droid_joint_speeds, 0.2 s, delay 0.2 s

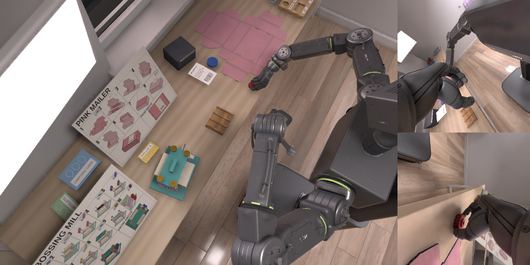R joints 60 70 -91 93 144 -38 -148, 491 -272 12, 63 26 -73, -39 92 0, 17, tips 13 18 104, 13 59 105, 6 37 62, -8 34 55, -18 33 50. L joints 141 53 -106 127 147 -61 -32, 300 78 373, 0 0 -100, 14 99 0, 34, tips 13 -16 104, 20 -62 105, 5 -63 105, -8 -34 55, -18 -33 50. Torso joints 679. Base. Camera 339 505 1178, 19 -34 -92, -84 -53 2

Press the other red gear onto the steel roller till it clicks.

[0.00, 0.00, 0.00, 0.01, 0.00, 0.00, 0.00, 1.00, 0.000, 0.000, 0.000, -0.002, -0.006, -0.001, 0.000, 0.000, -0.012, 0.000, 0.000, 0.000, 0.004, 0.000, -0.005, 0.00, 0.00, 0.00, 0.00, 0.00, 0.00, 0.00, 0.58, 0.000, 0.000, 0.000, 0.000, 0.000, 0.000, 0.000, 0.000, 0.000, 0.000, 0.000, 0.000, 0.000, 0.000, 0.000, 0.000, 0.000, 0.000, 0.00]
